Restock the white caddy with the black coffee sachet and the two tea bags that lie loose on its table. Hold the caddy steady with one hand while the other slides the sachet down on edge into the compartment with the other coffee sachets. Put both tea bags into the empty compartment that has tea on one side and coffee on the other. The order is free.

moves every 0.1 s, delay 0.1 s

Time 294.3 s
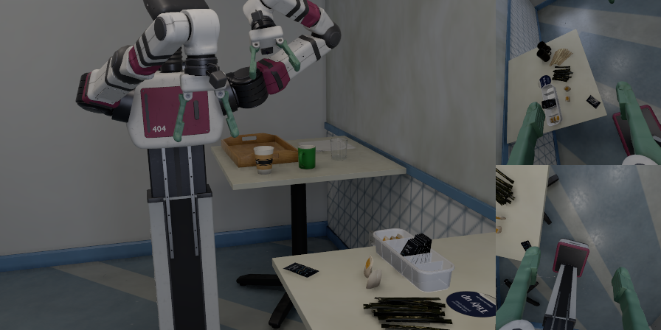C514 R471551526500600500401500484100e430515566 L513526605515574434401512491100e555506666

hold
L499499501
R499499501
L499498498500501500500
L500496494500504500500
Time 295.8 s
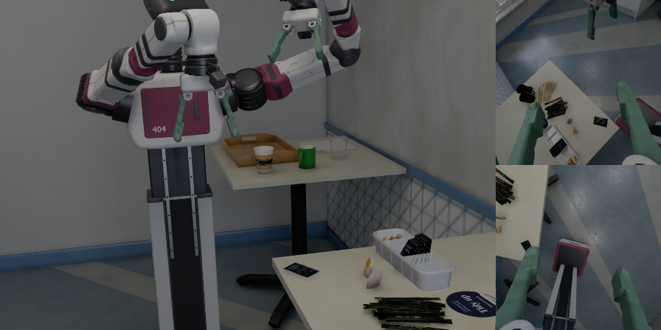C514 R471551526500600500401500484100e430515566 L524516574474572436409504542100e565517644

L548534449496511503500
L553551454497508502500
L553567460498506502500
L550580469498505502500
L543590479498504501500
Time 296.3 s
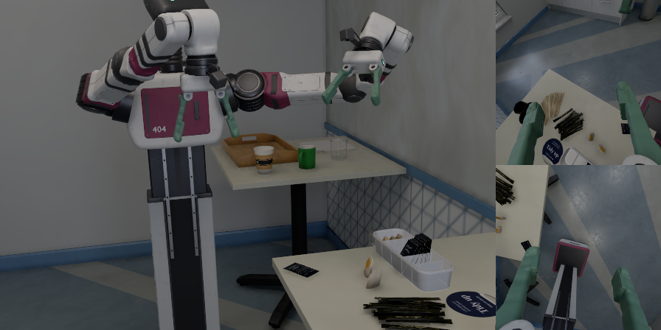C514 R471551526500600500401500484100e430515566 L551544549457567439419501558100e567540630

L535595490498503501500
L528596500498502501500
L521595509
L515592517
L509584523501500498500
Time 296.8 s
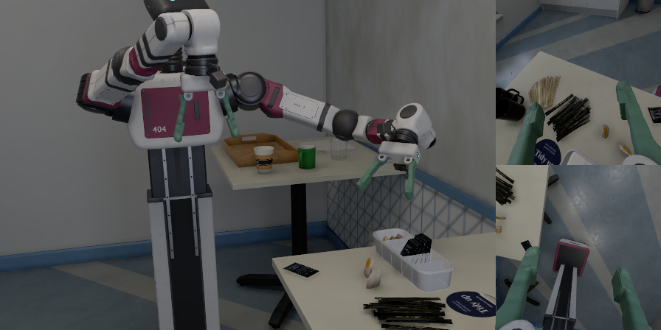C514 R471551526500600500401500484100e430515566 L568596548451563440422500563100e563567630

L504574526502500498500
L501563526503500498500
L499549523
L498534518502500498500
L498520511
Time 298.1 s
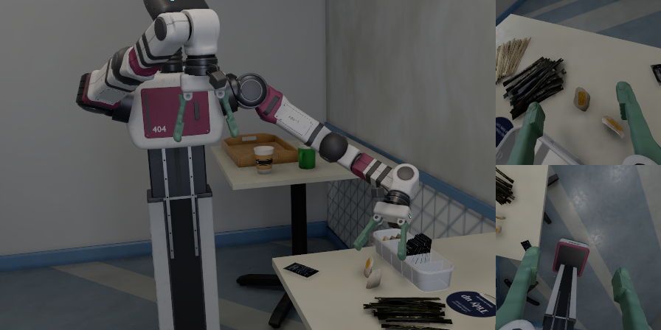C514 R471551526500600500401500484100e430515566 L569635563453567442422500563100e555584637

hold
hold
hold
L496507495500500500460
L492515488500500500460
L491520486500500500460
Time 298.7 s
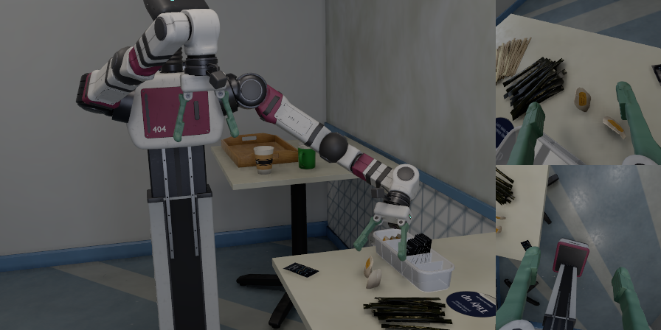C514 R471551527500600500401500484100e430515566 L568636562453567442422500563100e554584635

L492521487
L495518491500499500460
L497513495501500500460
L499507499501500499463
hold
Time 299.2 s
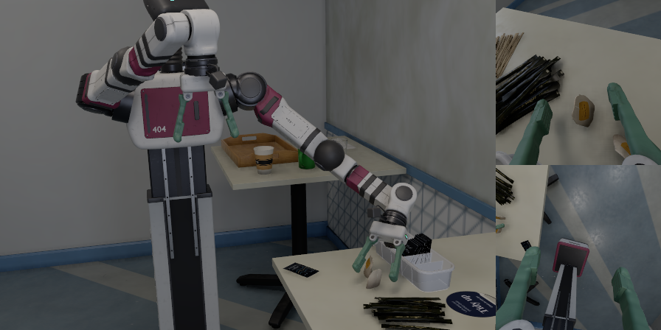C514 R471551526500600500401500484100e430515566 L565646556453567442422500563075e549587624

hold
hold
hold
hold
L499500500500500500460
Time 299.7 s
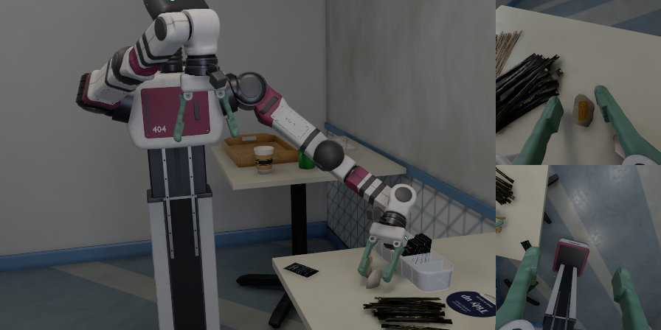C514 R471551526500600500401500484100e430515566 L565646557453567442422500563047e549587625

L499499500500500500460
L500499500500500500460
hold
L500500500500500500460
hold
hold
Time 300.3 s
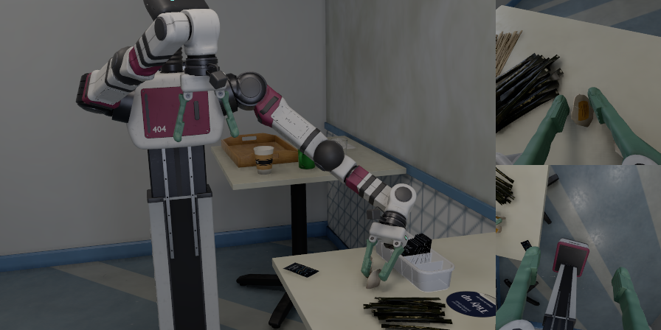C514 R471551526500600500401500484100e430515566 L565646557454567442422500563024e549587625

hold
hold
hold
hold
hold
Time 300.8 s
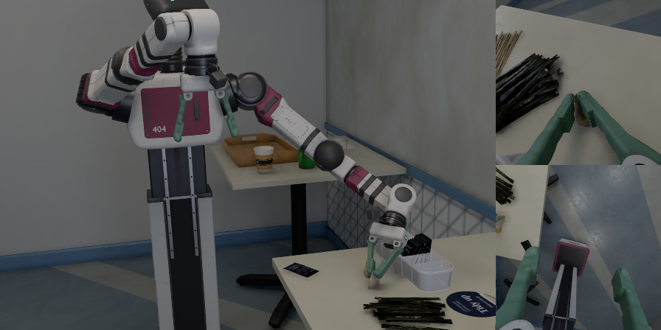C514 R471551526500600500401500484100e430515566 L565646557454567442422500563001e549587625

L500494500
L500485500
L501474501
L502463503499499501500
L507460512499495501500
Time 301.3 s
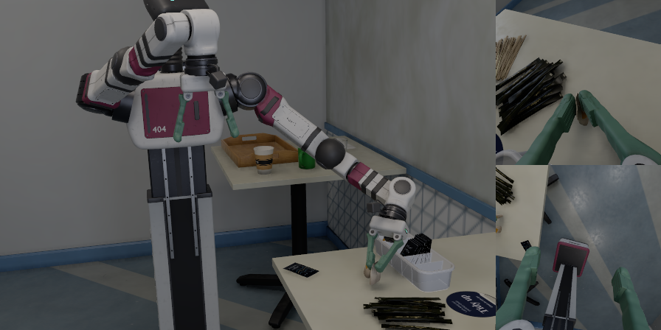C514 R471551526500600500401500484100e430515566 L565640556454568443422500563005e552586630

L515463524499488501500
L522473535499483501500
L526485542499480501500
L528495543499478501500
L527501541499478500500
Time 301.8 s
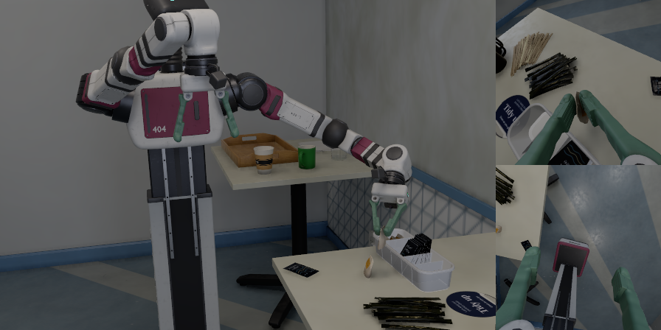C514 R471551526500600500401500484100e430515566 L574624571469567433409500542006e559576657

L525506537499481500500
L522509531500484500500
L518510524500487500500
L513509518500490499500
L508507512500494499500
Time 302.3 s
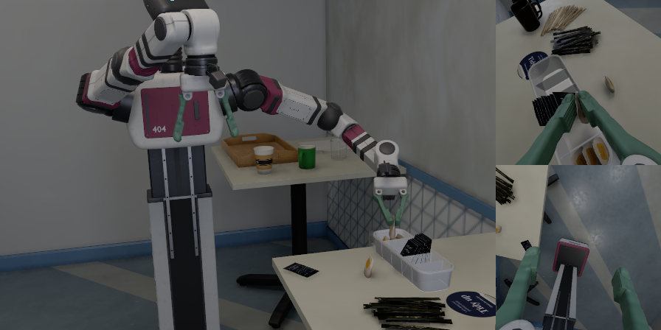C514 R471551526500600500401500484100e430515566 L586626589492567426401499511001e558568674

L503503506
hold
hold
L500500499
hold
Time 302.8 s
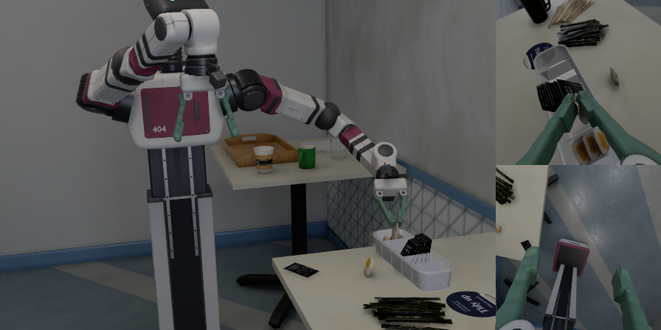C514 R471551526500600500401500484100e430515566 L589628592496567426400500505001e556568677

hold
hold
hold
hold
hold
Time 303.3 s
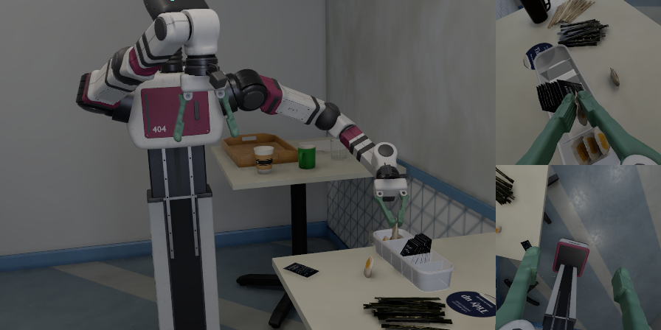C514 R471551526500600500401500484100e430515566 L589628592496567426400500505001e557568676

hold
hold
hold
hold
hold
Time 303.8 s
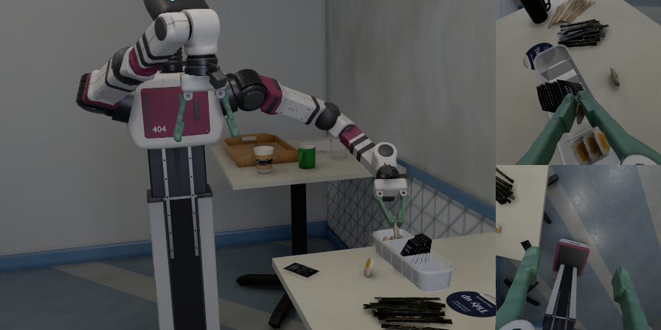C514 R471551526500600500401500484100e430515566 L589628592496567426400500505001e557568676

hold
hold
hold
hold
hold
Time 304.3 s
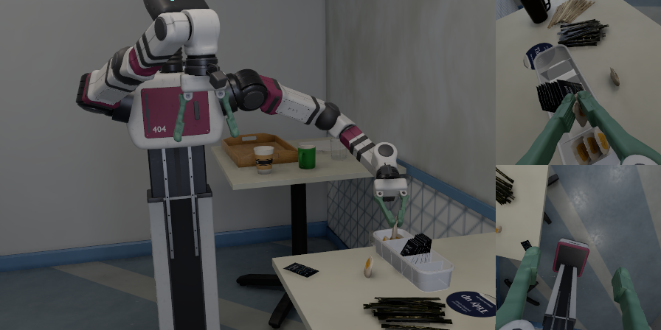C514 R471551526500600500401500484100e430515566 L589628592496567426400500505001e557568676

hold
hold
hold
hold
hold
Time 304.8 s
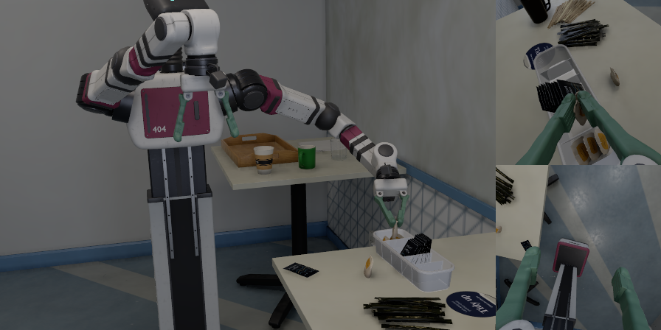C514 R471551526500600500401500484100e430515566 L589628592496567426400500505001e557568676

hold
hold
hold
hold
hold
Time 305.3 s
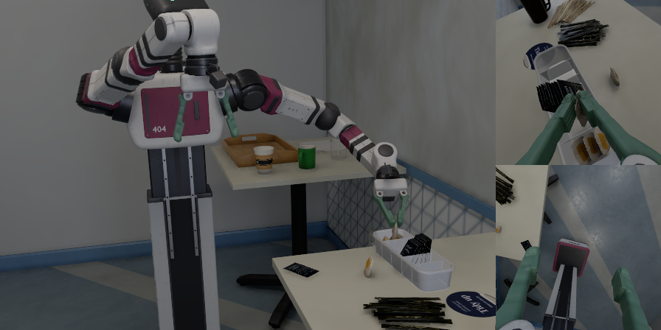C514 R471551526500600500401500484100e430515566 L589628592496567426400500505001e557568676

hold
hold
hold
hold
hold
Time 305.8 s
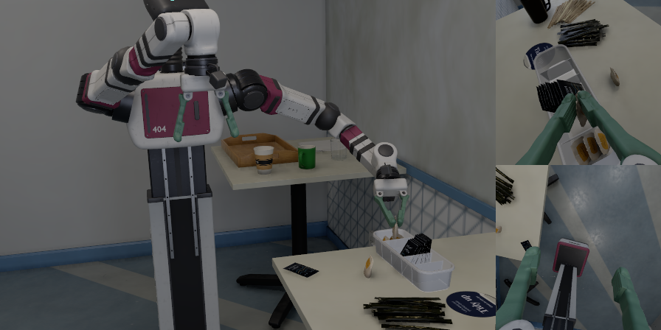C514 R471551526500600500401500484100e430515566 L589628592496567426400500505001e557568676

hold
hold
hold
hold
hold
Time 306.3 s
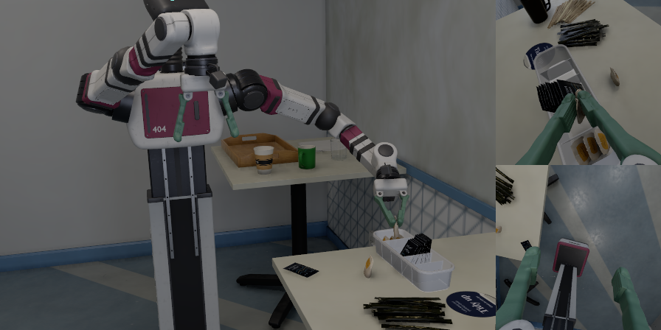C514 R471551526500600500401500484100e430515566 L589628592496567426400500505001e557568676

hold
hold
hold
hold
hold
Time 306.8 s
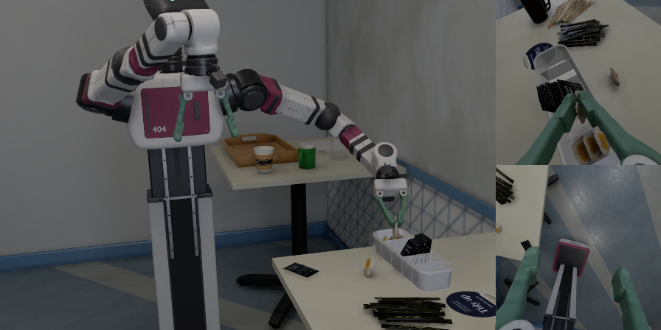C514 R471551526500600500401500484100e430515566 L589628592496567426400500505001e557568676

hold
hold
hold
hold
hold
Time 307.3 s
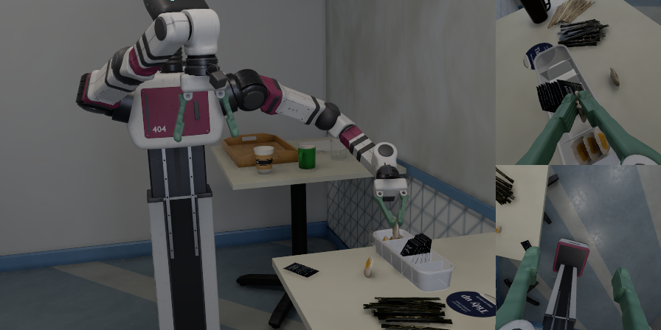C514 R471551526500600500401500484100e430515566 L589628592496567426400500505001e557568676

hold
hold
hold
hold
L500510500
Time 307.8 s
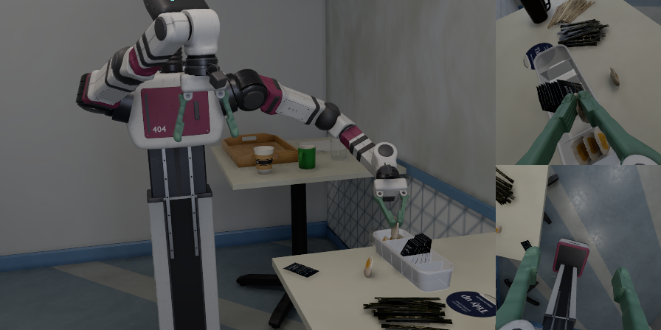C514 R471551526500600500401500484100e430515566 L589628592496567426400500505001e557568676

L500521500
L500527500
L500528500
L499523500
L499516500
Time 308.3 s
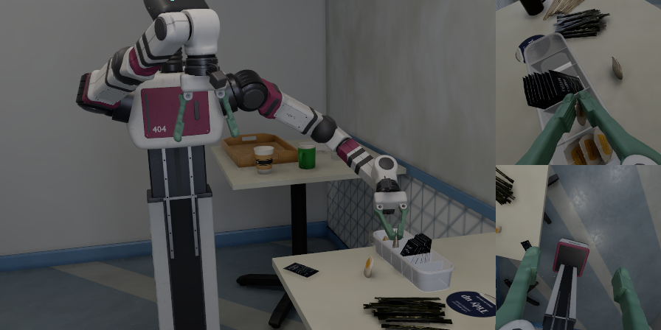C514 R471551526500600500401500484100e430515566 L589639592496566425400500506001e553579673

L500508501
hold
hold
hold
hold
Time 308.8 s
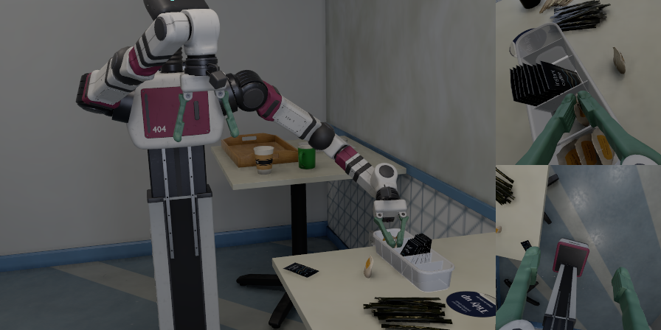C514 R471551526500600500401500484100e430515566 L589643592496567426400500505001e551582670

L499500500500500500512
hold
hold
hold
hold
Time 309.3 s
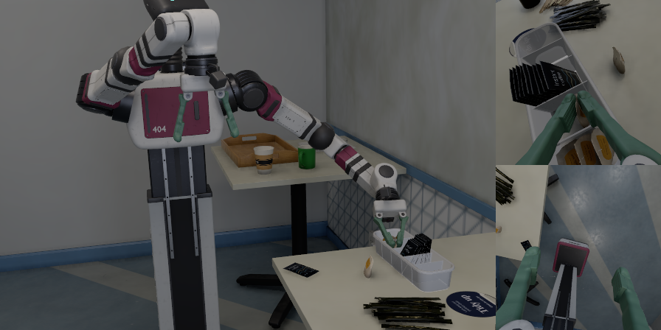C514 R471551526500600500401500484100e430515566 L588644592496567426400500506001e551582671

hold
L500499500
L500494500
L500487500
L501480501
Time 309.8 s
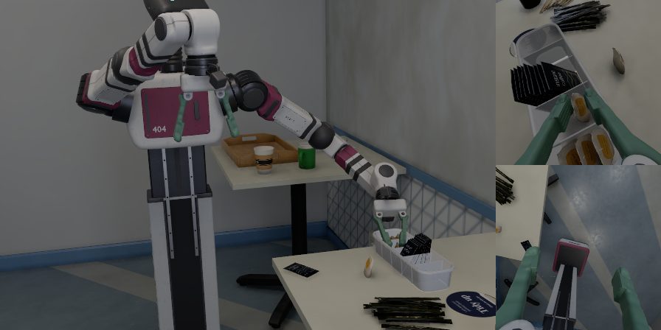C514 R471551526500600500401500484100e430515566 L589643592496567426400500505018e551581671

L500476503
L500476504
L500480505
L500487503
hold
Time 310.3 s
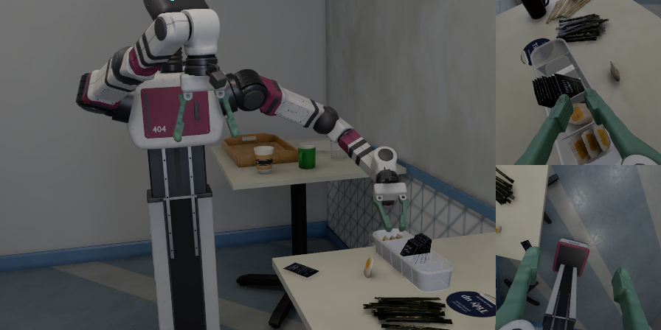C514 R471551526500600500401500484100e430515566 L589631594496567426400500505018e556570677

hold
hold
hold
hold
L491496496500499500526
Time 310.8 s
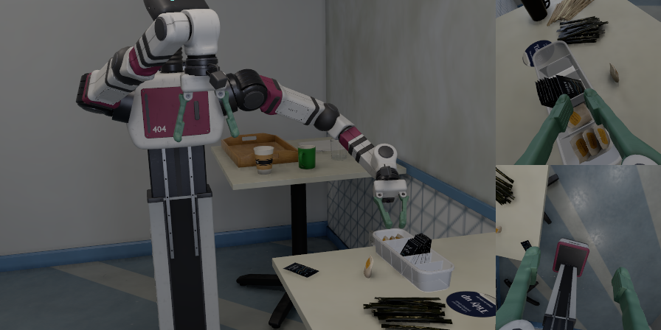C514 R471551526500600500401500484100e430515566 L589630594496567426400500505018e556569677

L481493490
L473496484
L468500480
L470507481500499500500
L474512484
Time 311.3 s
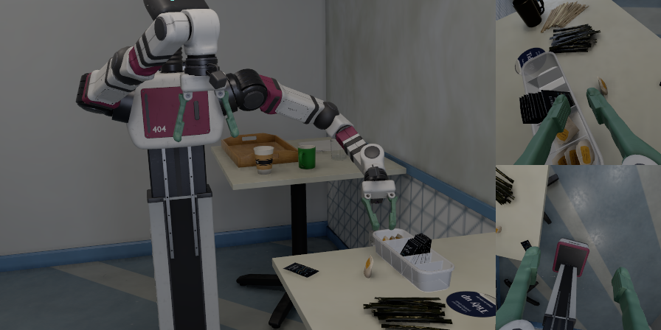C514 R471551526500600500401500484100e430515566 L578628588497567426400500504029e556568678

L480513488
L486511492
L493506496
hold
hold
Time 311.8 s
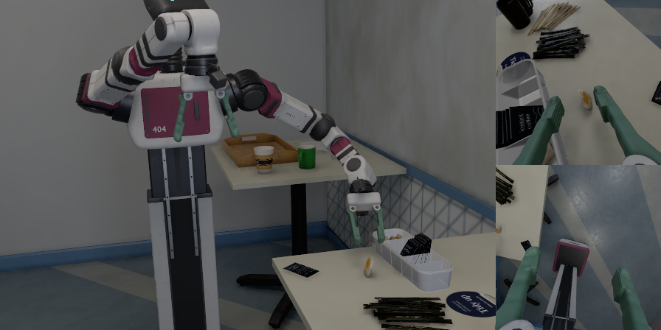C514 R471551526500600500401500484100e430515566 L568634582498567426400500503044e552576676

hold
hold
hold
L500501501
hold
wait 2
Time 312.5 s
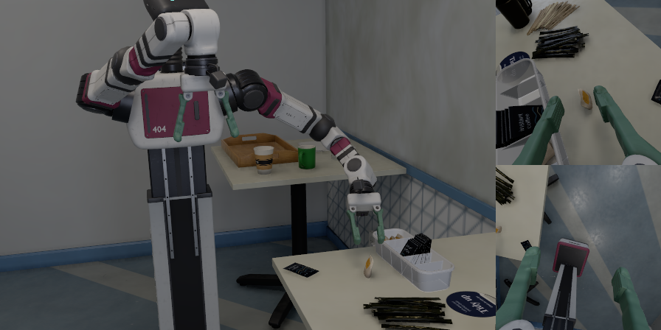C514 R471551526500600500401500484100e430515566 L568635582497567426400500504044e552576676

L499507494
L498515488
L498520486
L499521487
L499518491
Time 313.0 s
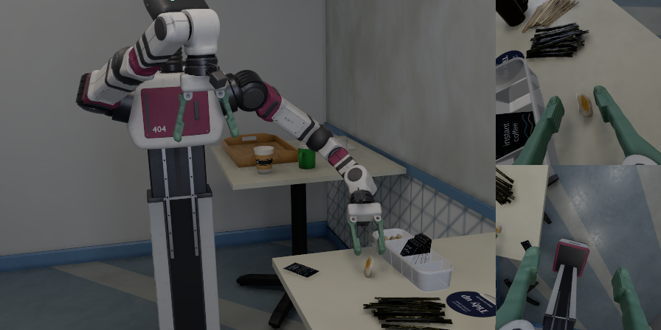C514 R471551526500600500401500484100e430515566 L568642577497567426400500504044e550584671

L499513495
L500507498
hold
hold
hold
L500500500500500500460
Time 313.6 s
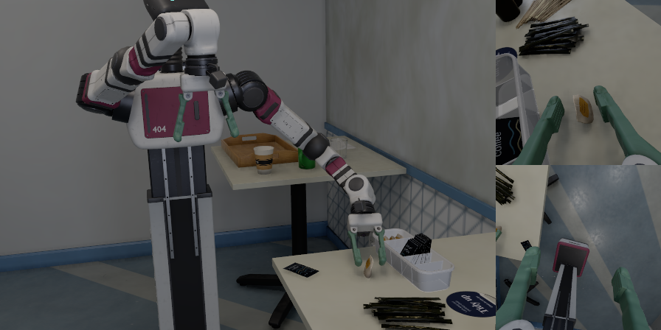C514 R471551526500600500401500484100e430515566 L568646575497567426400500504044e546589667

L500500500500500500460
L500499500500500500460
hold
L499500500500500500462
hold
L500500500
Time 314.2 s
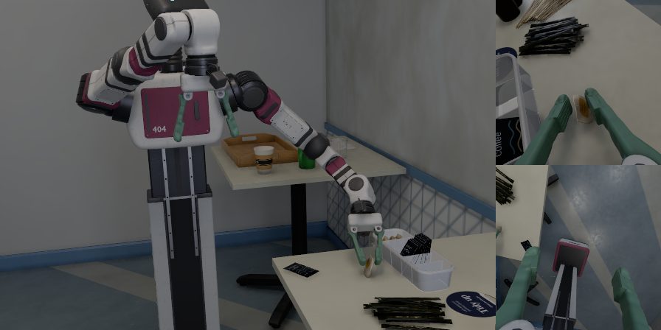C514 R471551526500600500401500484100e430515566 L568646575497567426400500504016e547589667

hold
hold
hold
hold
hold
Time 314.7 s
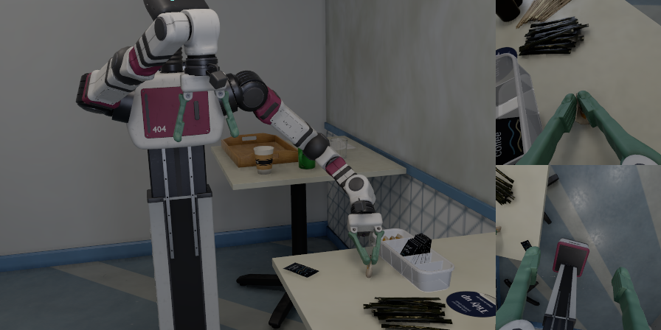C514 R471551526500600500401500484100e430515566 L568646575497567426400500504001e546589667

L500494500
L500483501
L501472502
L503461502500499500500
L512459508500497500500
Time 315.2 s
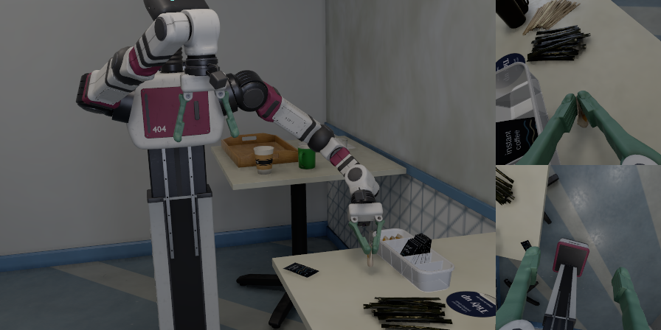C514 R471551526500600500401500484100e430515566 L568637575498567426400500503001e550584669

L525465517499494500500
L535476524499491501500
L541489527499490500500
L540501526499490499500
L534508522499491499500
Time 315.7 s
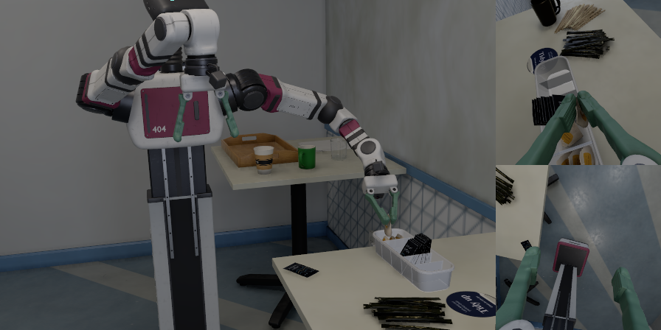C514 R471551526500600500401500484100e430515566 L584624586507567426401499490001e558563676

L527511518500492499500
L520511514500494499500
L512508509500496500500
L505503504
hold
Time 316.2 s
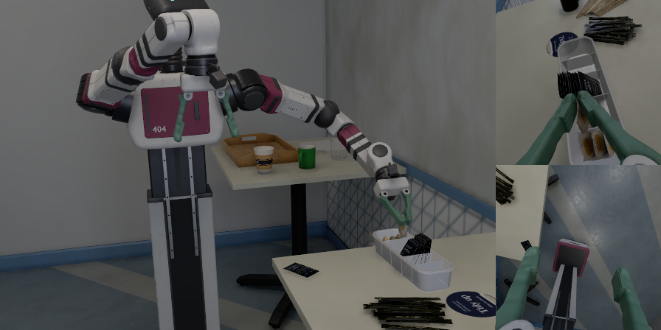C514 R471551526500600500401500484100e430515566 L596628594515567427402500479001e556566679

hold
hold
hold
hold
hold
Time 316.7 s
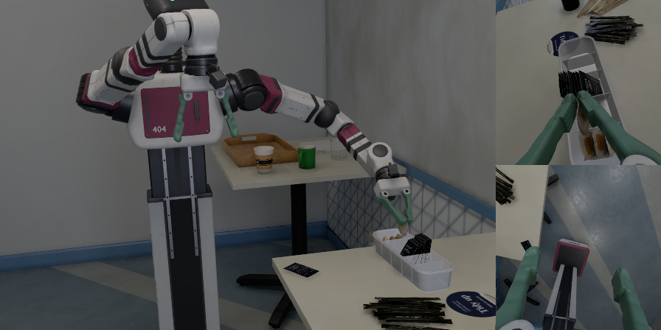C514 R471551526500600500401500484100e430515566 L596628594515567427402500479001e556566679

hold
hold
hold
hold
hold
